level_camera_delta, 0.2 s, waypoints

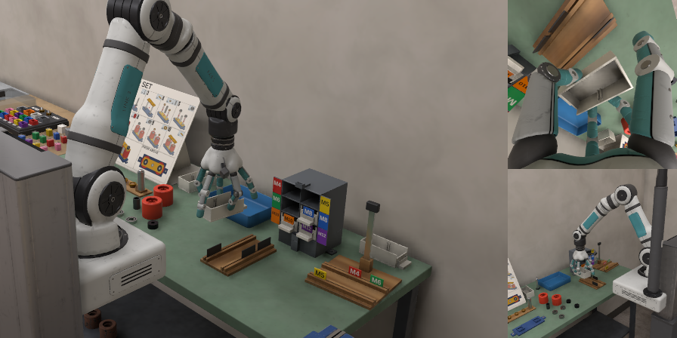R -55 726 1527, 0 100 0, -67 0 74, 57, tips 0 -39 146, 90 -29 145, 20 29 146, -21 29 146, -90 -29 145. Base. Camera 852, 2 38 92, 100 -4 0

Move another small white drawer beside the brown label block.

R515497482500532500486t500511496i501500500m497492497r503491497l500500500 B500500500
